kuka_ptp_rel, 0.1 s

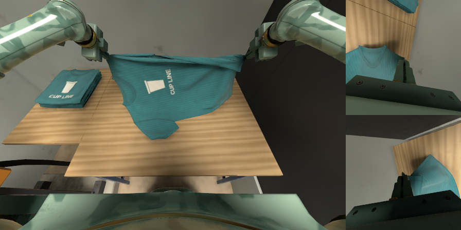R joints 98 53 -82 92 85 -84 -26, 652 -337 302, 63 -9 -77, -78 -6 -63, 3. L joints 96 48 -80 92 84 -89 -21, 657 298 297, 62 9 -78, 78 -7 62, 4. Torso joints 319. Base. Head 0 55. Camera 147 0 564, 57 0 -82, 0 -100 0

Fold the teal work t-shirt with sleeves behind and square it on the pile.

R: PTP_REL {A1 -3.95, A2 -2.73, A3 0.38, A4 -6.26, A5 -4.55, A6 8.20, A7 -3.41}
R: GRIP(0.0)
L: PTP_REL {A1 -3.83, A2 -2.60, A3 0.28, A4 -5.99, A5 -5.84, A6 8.32, A7 -2.78}
L: GRIP(0.0)
